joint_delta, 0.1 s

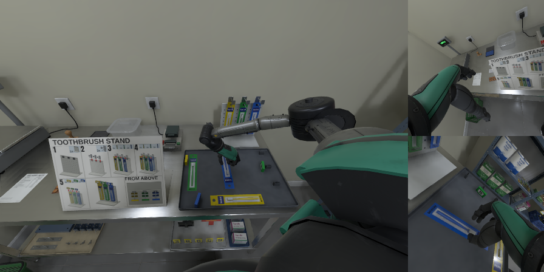R joints 78 56 -107 93 -112 99 -19, 399 -378 65, 0 0 -100, -48 -88 0, 35, tips 15 22 125, 24 72 126, 6 72 125, -10 40 66, -22 39 59. L joints 78 58 -34 107 69 -107 34, 459 292 485, 0 1 -100, -100 0 0, 96, tips 15 12 123, 21 -106 124, 4 -106 125, -13 -107 122, -28 -104 102. Torso joints 430. Base. Head -31 39. Camera 75 -45 601, 66 -41 -63, -52 -85 0

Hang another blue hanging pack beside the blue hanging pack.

R491496497492496490502501t500500500i500500500m500500500r500500500l500500500 B500500500
